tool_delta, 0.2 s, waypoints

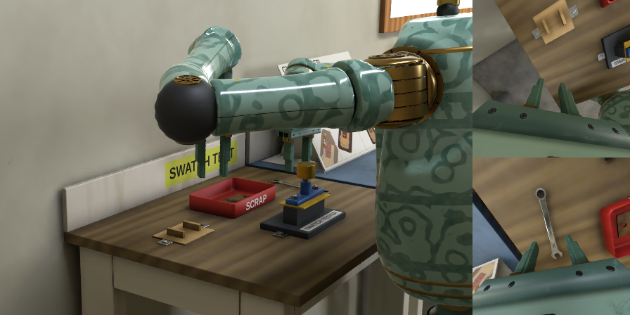R 153 469 1816, -1 100 0, -69 -1 -72, 52. L -37 363 1358, -1 100 0, 96 1 29, 30. Base. Camera 1387, 0 24 97, 100 -1 0

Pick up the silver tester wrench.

R502500512500499500478 L500500500 B500500500
